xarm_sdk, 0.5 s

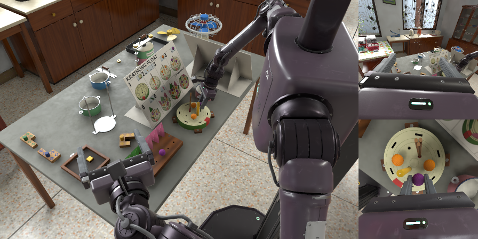R 325 -467 82, 25 11 -96, 38 -92 0, 28. L 457 257 591, 57 -82 -7, -82 -58 0, 110. Base. Camera 246 594 1041, 13 -69 -71, -98 -19 0
right.set_servo_cartesian([325.5, -466.7, 81.5, -179.7, -16.0, 22.3])
right.set_gripper_position(215)
left.set_servo_cartesian([456.7, 257.3, 590.6, 177.5, -85.9, -52.4])
left.set_gripper_position(850)
base.move(0.0, 0.0, 0.0)

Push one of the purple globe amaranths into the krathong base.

right.set_servo_cartesian([325.4, -466.8, 62.0, -179.7, -16.0, 22.3])
right.set_gripper_position(0)
left.set_servo_cartesian([456.8, 257.2, 590.6, 177.9, -86.0, -52.8])
